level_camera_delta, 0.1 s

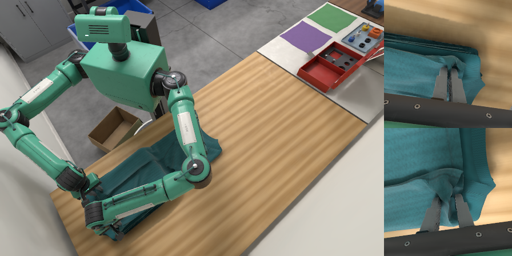R -499 1004 283, 6 100 5, -77 8 -63, 25. L -378 997 143, 0 100 0, -78 0 -63, 4. Base. Camera 1900, -6 86 51, 100 7 0

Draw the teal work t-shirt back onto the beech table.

R501504502500500499499 L500501500500500500502 B500500500
